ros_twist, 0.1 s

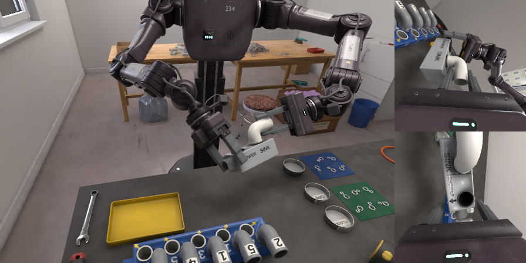R 680 -30 172, 55 56 -62, 57 29 77, 79. L 593 63 226, 13 -95 -28, -51 -30 81, 33. Camera 1102 -152 543, -83 6 -55, 6 100 2

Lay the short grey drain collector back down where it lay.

right_twist: {linear: {x: -0.010, y: 0.019, z: -0.001}, angular: {x: -0.06, y: 0.56, z: 0.25}}
right_gripper: {position: 0.079}
left_twist: {linear: {x: 0.000, y: 0.000, z: 0.000}, angular: {x: 0.00, y: 0.00, z: 0.00}}
left_gripper: {position: 0.000}
